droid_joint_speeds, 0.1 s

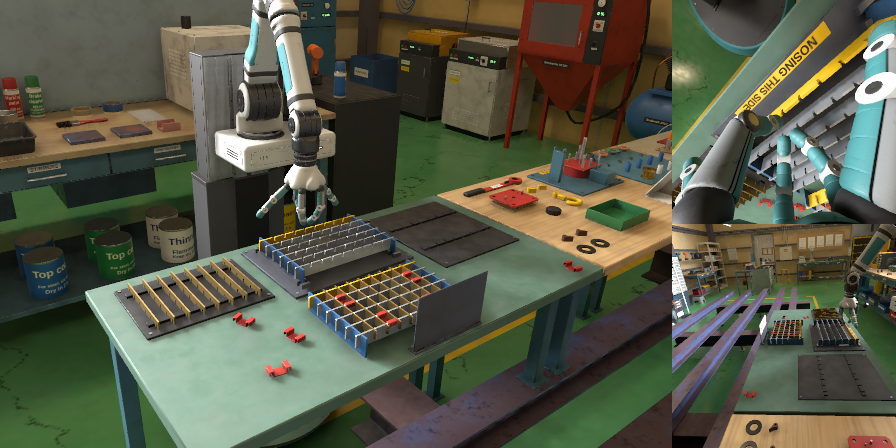R joints 11 12 137 -1 30 -2, 415 -71 83, 2 -2 -100, 99 -13 3, 15, tips 0 -16 147, 112 -36 129, 9 13 147, -9 13 147, -112 -37 129. Torso joints 721. Base. Camera 1586 -851 703, -73 55 -41, 59 81 3

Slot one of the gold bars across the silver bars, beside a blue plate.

[0.26, 0.06, -0.18, -0.01, 0.12, 0.52, 0.91, 0.000, 0.000, 0.000, 0.000, 0.000, 0.000, 0.000, 0.000, 0.000, 0.000, 0.000, 0.000, 0.000, 0.000, 0.000, 0.000, 0.000, 0.000, 0.00]
